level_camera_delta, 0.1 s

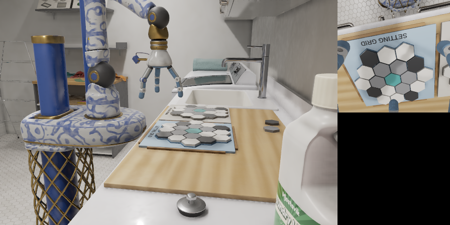R -31 171 987, 1 100 0, 77 -1 63, 137, tips 0 -77 147, 66 38 147, -66 38 147. Base. Camera 328, 0 24 97, 100 0 0

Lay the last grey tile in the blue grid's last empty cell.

R493491506501495501505t500496500i504502499m496502499 B500500500
